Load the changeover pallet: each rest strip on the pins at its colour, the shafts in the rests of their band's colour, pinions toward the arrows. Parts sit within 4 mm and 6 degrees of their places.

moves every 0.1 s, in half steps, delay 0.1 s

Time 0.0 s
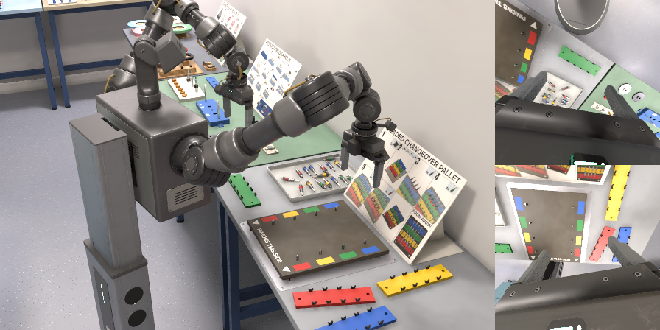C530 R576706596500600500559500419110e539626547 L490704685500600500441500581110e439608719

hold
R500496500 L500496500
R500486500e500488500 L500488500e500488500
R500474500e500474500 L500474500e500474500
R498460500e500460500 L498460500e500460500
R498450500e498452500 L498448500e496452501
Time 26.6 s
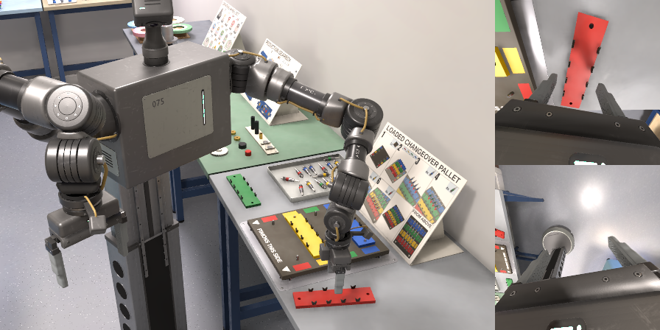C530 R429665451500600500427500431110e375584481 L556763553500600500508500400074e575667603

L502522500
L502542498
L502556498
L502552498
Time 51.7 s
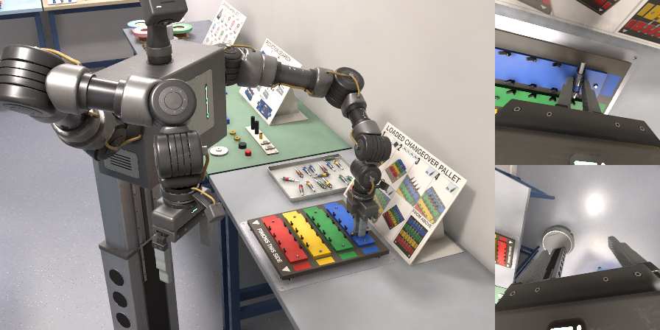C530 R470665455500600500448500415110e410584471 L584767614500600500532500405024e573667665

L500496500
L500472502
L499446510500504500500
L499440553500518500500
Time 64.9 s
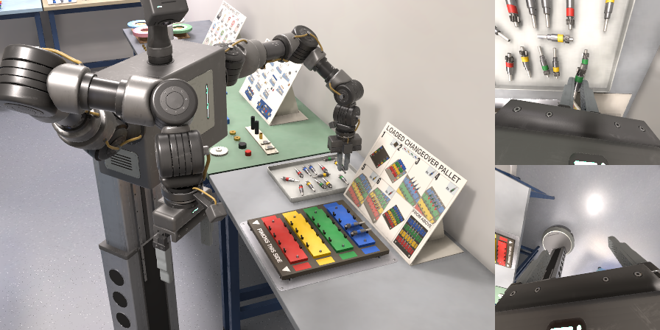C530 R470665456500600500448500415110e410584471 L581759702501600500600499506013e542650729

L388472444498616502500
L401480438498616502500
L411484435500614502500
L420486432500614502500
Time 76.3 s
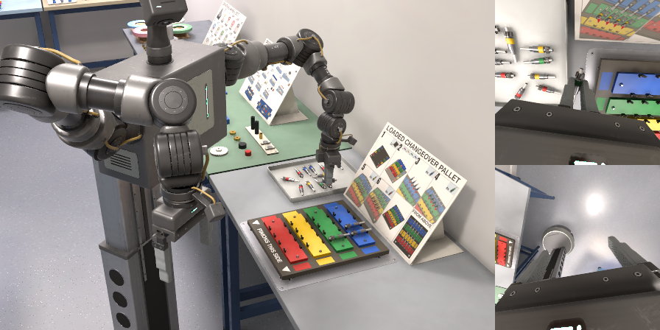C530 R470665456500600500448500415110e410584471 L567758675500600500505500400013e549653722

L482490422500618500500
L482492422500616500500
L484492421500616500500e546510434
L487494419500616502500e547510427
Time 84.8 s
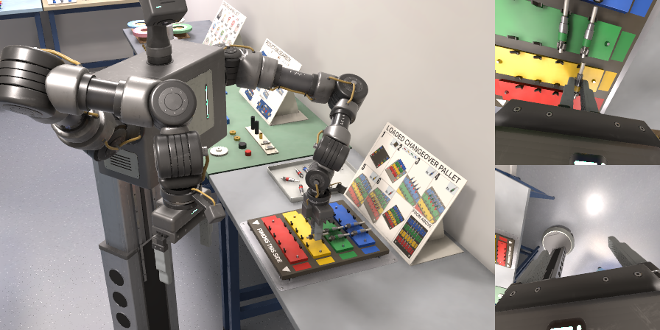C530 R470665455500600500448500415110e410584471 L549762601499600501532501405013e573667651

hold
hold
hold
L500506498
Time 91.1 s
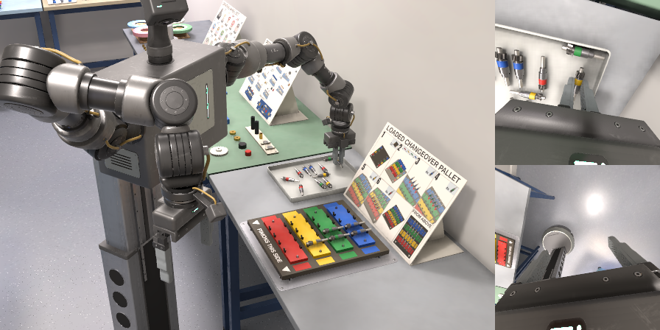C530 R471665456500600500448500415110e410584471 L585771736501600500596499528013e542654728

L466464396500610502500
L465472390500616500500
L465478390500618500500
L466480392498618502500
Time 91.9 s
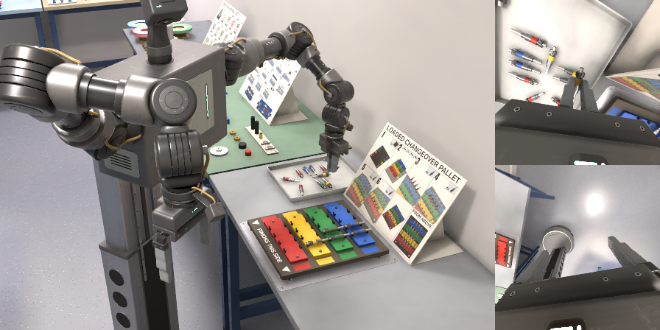C530 R470665456500600500448500415110e410584471 L573759697500600501542500409013e540650730

L466488392498616502500e545508460
L466488392500616502500e552510451
L464490392500616502500e557514440
L466492394500616500500e558516432
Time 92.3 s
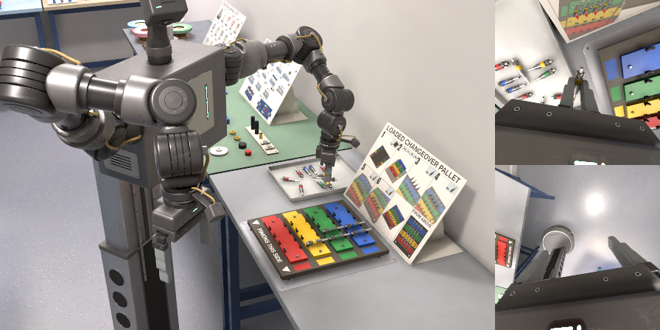C530 R470665456500600500448500415110e410584471 L567757677500600500466500406013e548652723

L466494392498616500500e560516420
L466494392500616500500
L464496392500616502500
L466498394500614502500
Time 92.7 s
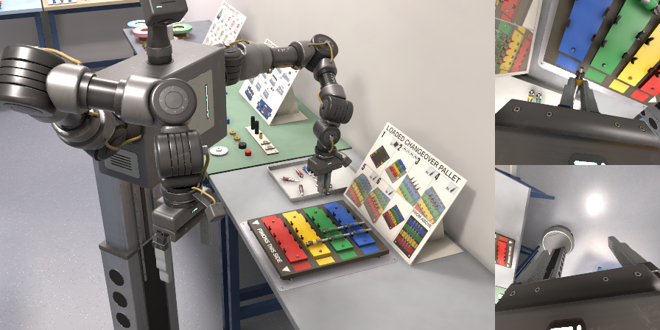C530 R470665456500600500448500415110e410584471 L560756656500600500410500457013e560655708

L464500394500614502500
L466502394498616500500e543516379
L466504394498616500500e536514372
L466508394500614500500e530516371
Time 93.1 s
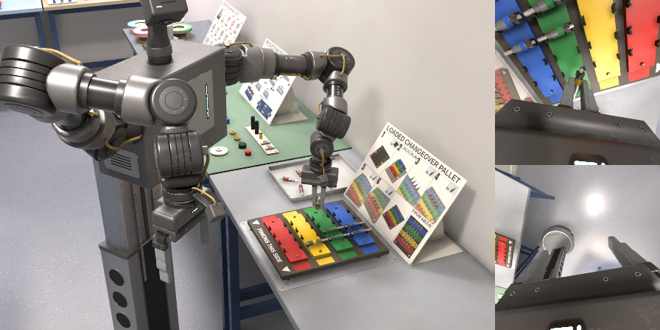C530 R470665456500600500448500415110e410584471 L553756635500600500405500533013e570659687

L466516396500610500500e520520372
L470524407500600500500
L478534436498570500500
L488538467498538500500
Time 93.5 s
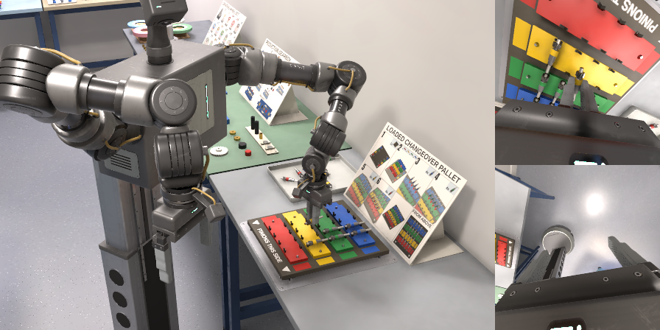C530 R470665455500600500448500415110e410584471 L547758615500600500451500587013e574662662

L497530492
L500516500
L500506502500500500500
hold
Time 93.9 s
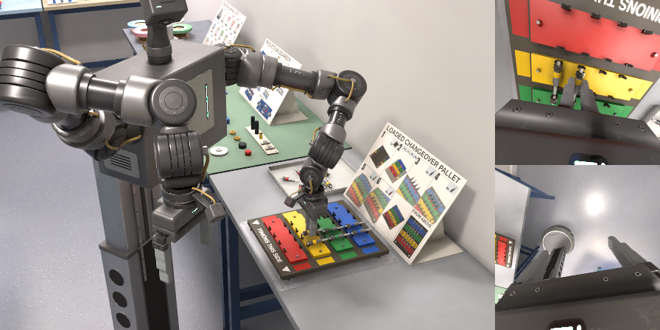C530 R470665456500600500448500415110e410584471 L546764611500600500467500594013e574667658

hold
hold
hold
L500506502
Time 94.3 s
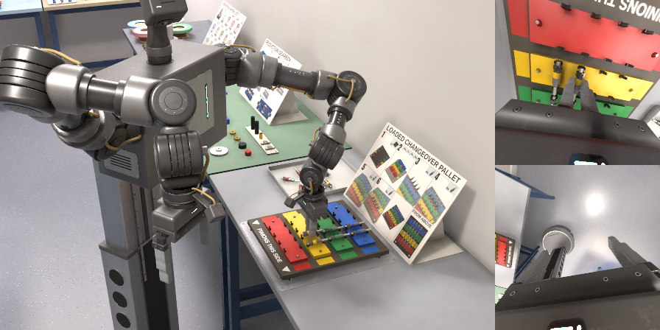C530 R470665455500600500448500415110e410584471 L546764611500600500467500594013e574667658

L498514502
L498514500
L498508498500500500511
hold
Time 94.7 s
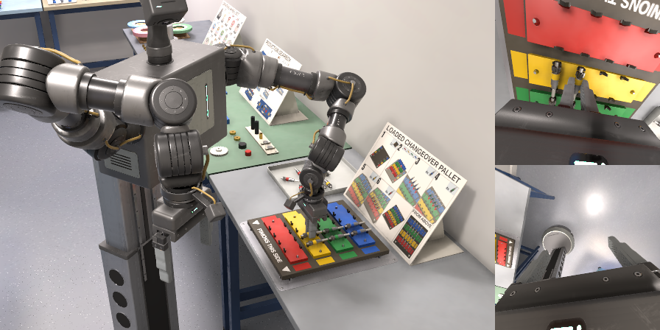C530 R470665456500600500448500415110e410584471 L546766611500600500467500594013e573668658

hold
hold
L500496502
L500472502
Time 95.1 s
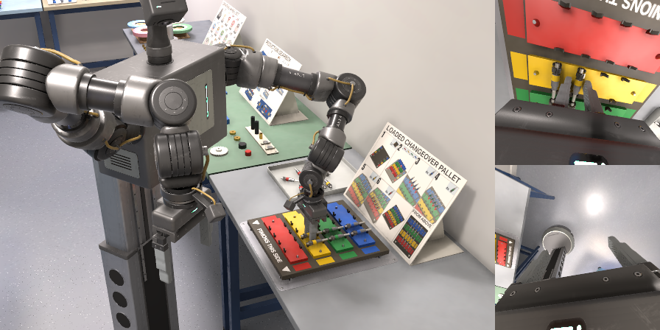C530 R470665455500600500448500415110e410584471 L546767611500600500467500594024e573668657

L499448510500496500500
L501440552500478500500
L501452599500456500500
L502474635500440500500
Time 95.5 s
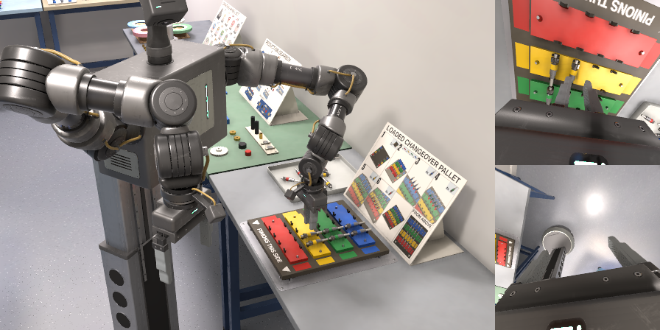C530 R470665455500600500448500415110e410584471 L546758617500600500459500591024e574663661

L501494647500436500500e468480657
L502508651500434500500
L501512647500434500500
L501514643502436500500
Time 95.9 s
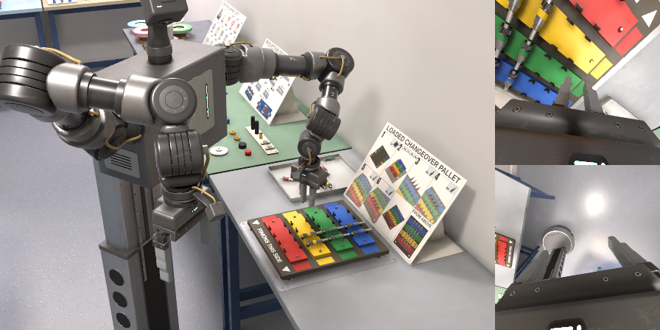C530 R470665456500600500448500415110e410584471 L546757644500600500425500566024e569659690

L501518643502436500500
L501522643500436500500
L501526645500436500500
L502528635500440500500
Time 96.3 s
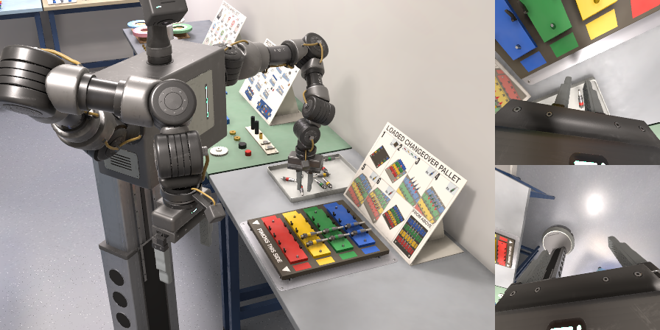C530 R470665455500600500448500415110e410584471 L546761672500600500404500528024e551655719

L502534621500448500500
L500538579500466500500
L501538538500484500500
L501526508
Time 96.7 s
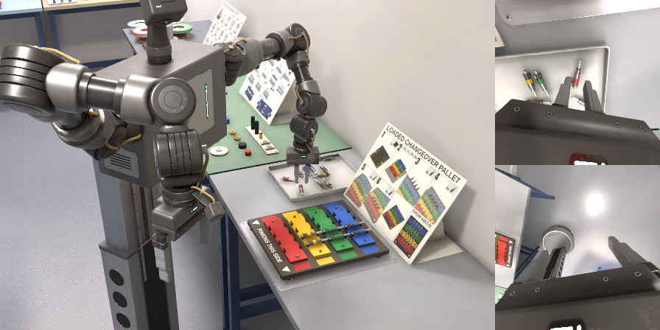C530 R470664456500600500448500415110e410584471 L546767692500600500400500498024e537651732

L502514500
hold
hold
hold
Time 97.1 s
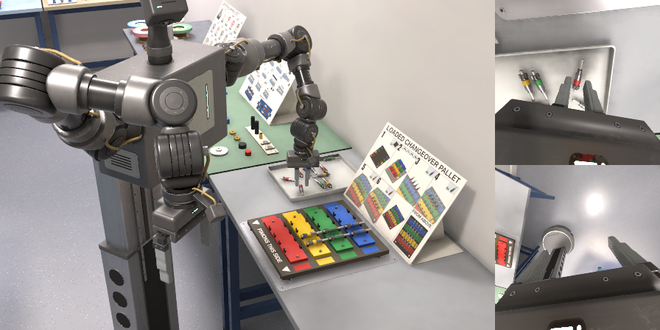C530 R470665455500600500448500415110e410584471 L546770692500600500400500498024e538652731

hold
hold
L500518498500496500500
L498532498
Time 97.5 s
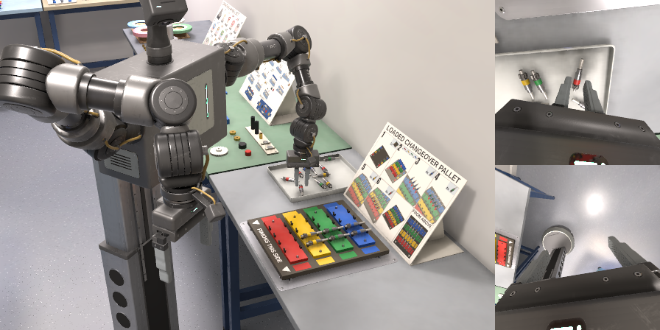C530 R470665456500600500448500415110e410584471 L546770692500600500400500498024e538652731

L498534500500496498500
L500520500
hold
hold
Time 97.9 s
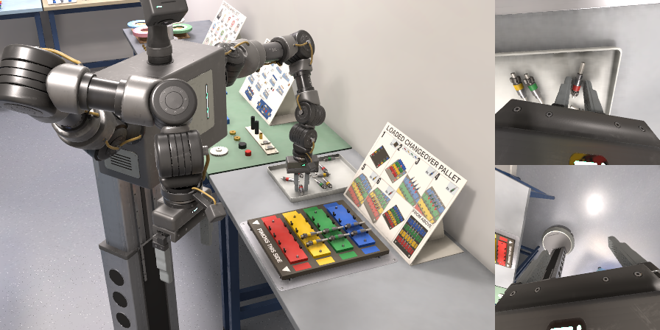C530 R470665456500600500448500415110e410584471 L546776692500600500400500495024e541655729

hold
L500500500500500500483
hold
hold
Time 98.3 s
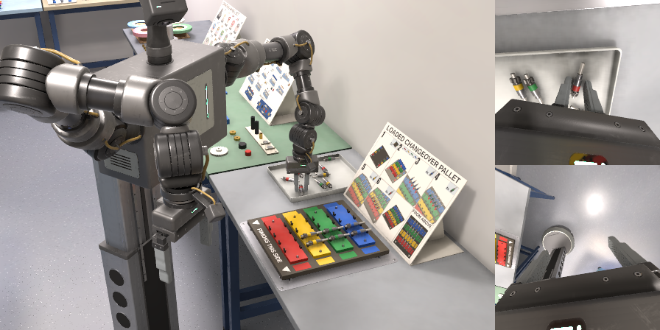C530 R470665455500600500448500415110e410584471 L546776692501600500400501495024e541655729

hold
hold
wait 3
L500470498
L496440488500494500500
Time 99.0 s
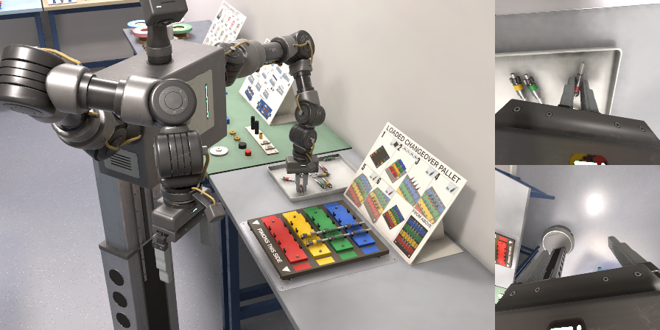C530 R470665455500600500448500415110e410584471 L546776692500600500400500495013e541655729

L491422449500472500500
L484426405500448500500
L479440374500432502500e570520434
L480454361500424502500e598526398
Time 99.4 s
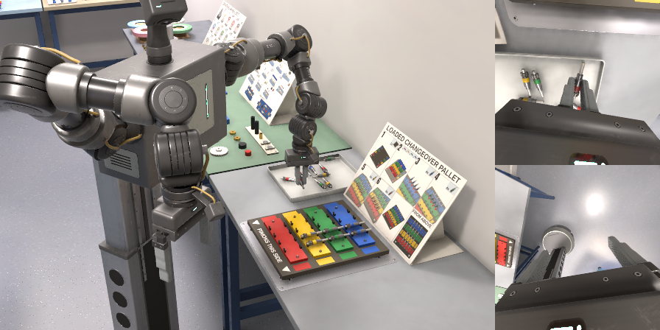C530 R470664456500600500448500415110e410584471 L545763684501600499402501479013e540652730

L481468357502422502500e614532370
L479476357502422500500e613534346
L477482356500420500500e600534322
L475484354500418500500e588522307
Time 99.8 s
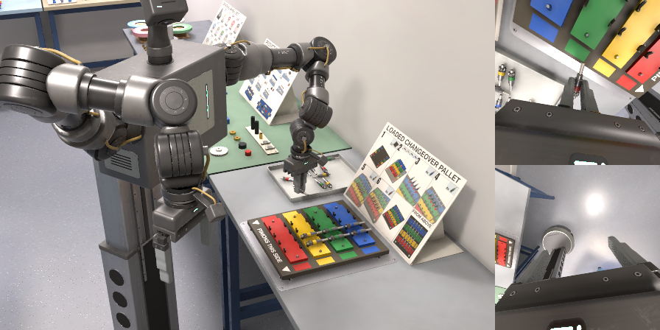C530 R471665455500600500448500415110e410584471 L541756657500600500425500434013e560658708

L474488350500416500500
L474494350500416500500
L474502350500416500500
L475508352500416500500e506498314
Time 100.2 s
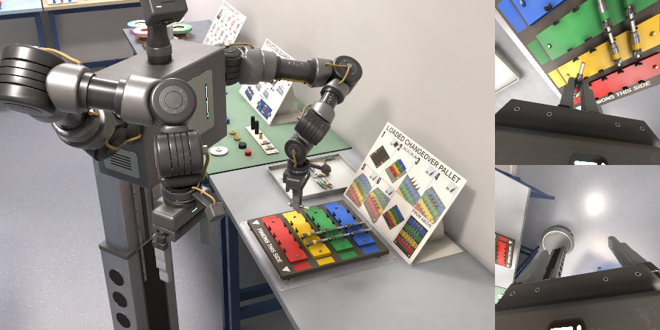C530 R470665456500600500448500415110e410584471 L536754629500600500469500405013e574661671

L476520360500420500500e492496330
L479530372500428500500e480510361
L484540409500450500500e477532414
L492544455498474500500e481536462
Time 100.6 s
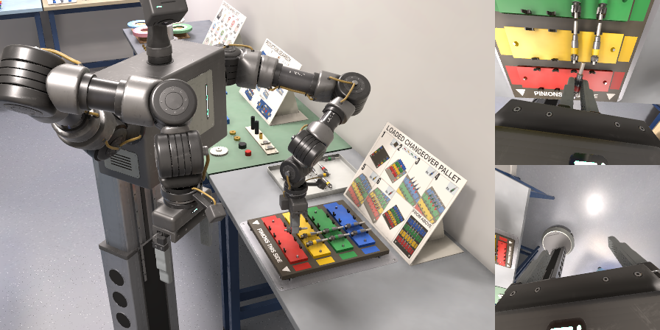C530 R470665455500600500448500415110e410584471 L532758602500600501521501402013e573663638

L498536488
L500520502
hold
hold
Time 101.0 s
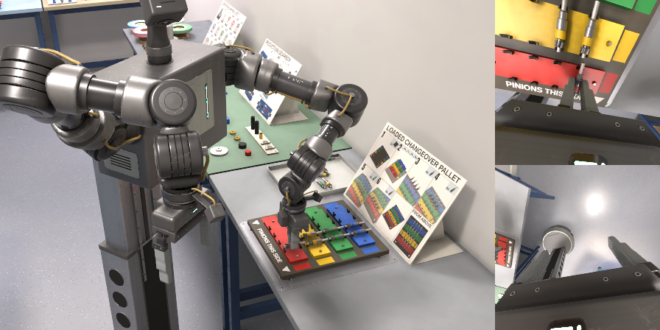C530 R470665455500600500448500415110e410584471 L531764595500600500532500405013e570668633

hold
hold
L500500500500498500500
L500504502
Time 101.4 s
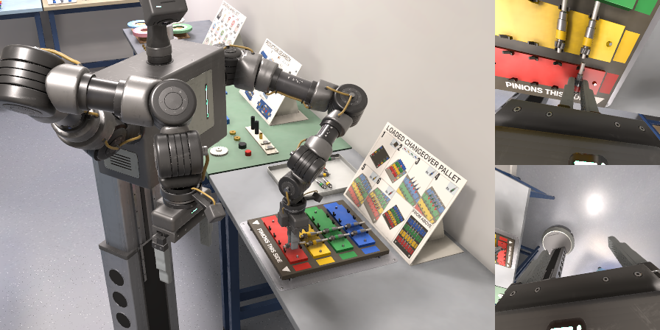C530 R470665455500600500448500415110e410584471 L531764595500600500532500405013e570668633

L500512502
L500516500
hold
L500504498500500500511
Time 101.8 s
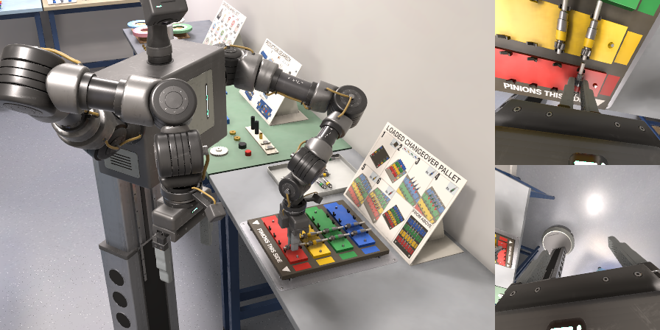C530 R470665456500600500448500415110e410584471 L531766596500600500533500406013e570669634

L500502500
hold
hold
L500488502
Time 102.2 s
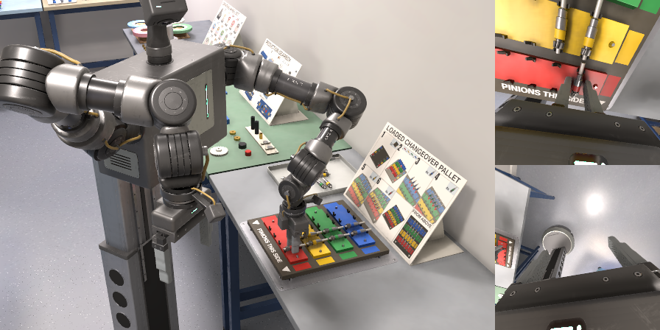C530 R470665455500600500448500415110e410584471 L531767595500600500533500406024e570670634

L501462504
L501442524500506500500
L503444572500514500500
L505462618502522500500
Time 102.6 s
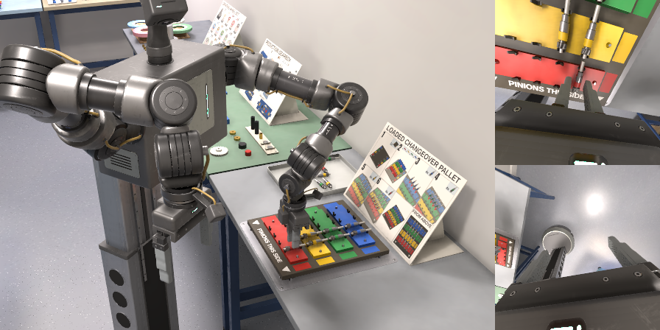C530 R470665455500600500448500415110e410584471 L531761597500600500532500405024e571666635

L507480646502526500500
L508494652500526500500
L508504652500526500500e495498674
L508506650500526500500e474494687
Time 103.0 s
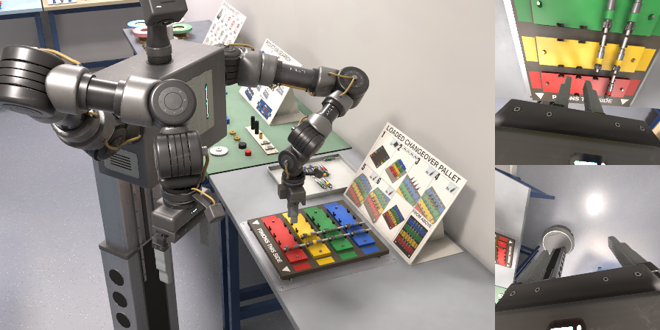C530 R470665455500600500448500415110e410584471 L532756622500600500517500401024e575662658

L505508649500528500500e452488700
L505510649500528500500
L508512650500528500500
L508514652500528500500
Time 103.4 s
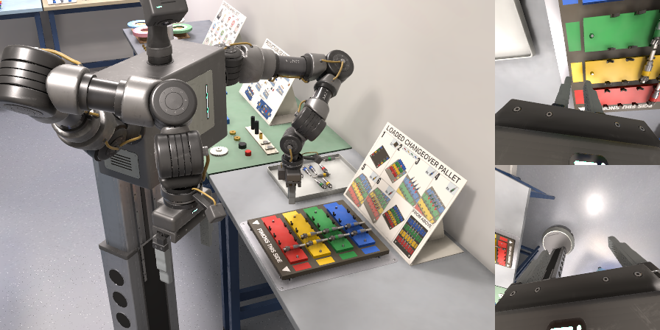C530 R470665455500600500448500415110e410584471 L534757650500600500499500400024e566660696

L508516652500528500500
L508516650500528500500
L507518648500528500500
L509520644500526498500
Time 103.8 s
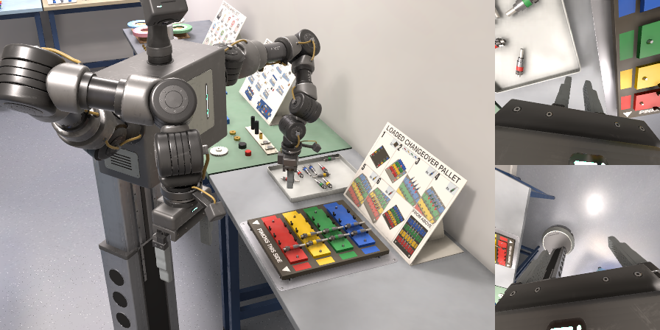C530 R470665456500600500448500415110e410584471 L535760679500600500481500402024e542652729

L508524636500526498500
L507530616500522500500
L506536574500514500500
L502536534500508500500
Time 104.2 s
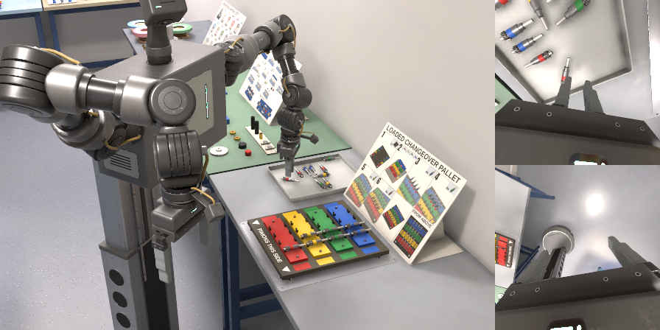C530 R470665456500600500448500415110e410584471 L536765705500600500465500406024e525644740

L501524508
hold
L500502498
hold
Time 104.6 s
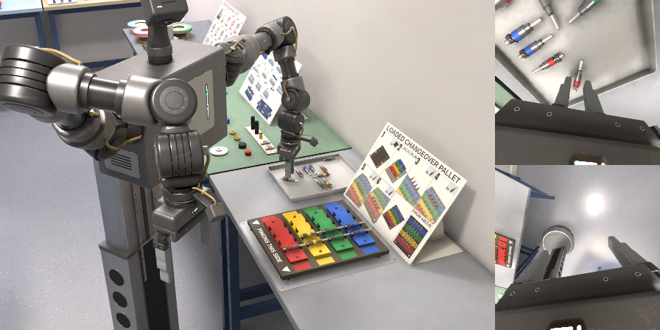C530 R471665455500600500448500415110e410584471 L537770710500600500462500407024e527645739

hold
hold
L498516500500494500500
L498532500500490500500
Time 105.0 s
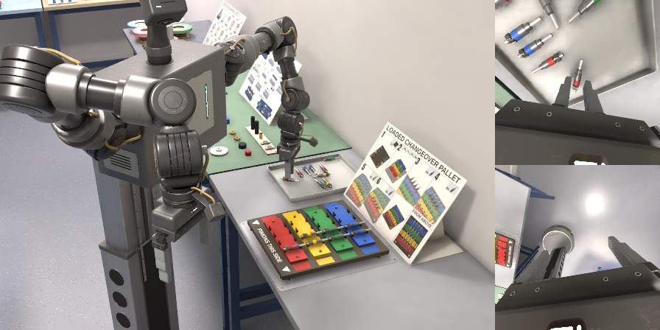C530 R470665456500600500448500415110e410584471 L537770710500600500462500407024e527645739

L498532500
L500520500
hold
hold
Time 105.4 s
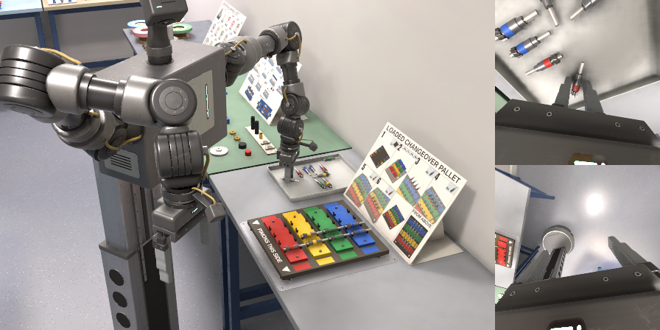C530 R470665455500600500448500415110e410584471 L536775709500600500466500406024e531648737

hold
L500500500500500500483
hold
hold
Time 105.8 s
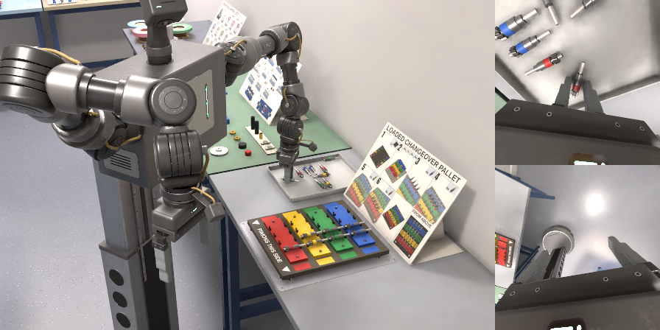C530 R470665456500600500448500415110e410584471 L536776710500600500466500406021e531649737

hold
hold
hold
L499470492
L497442478500496500500
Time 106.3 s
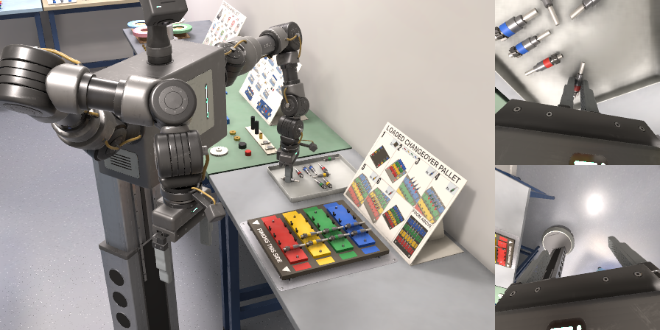C530 R470665456500600500448500415110e410584471 L536775710500600500466500406013e531649737

L493430434500488500500
L489440388500478500500
L489452354502474500500
L490462344502472500500
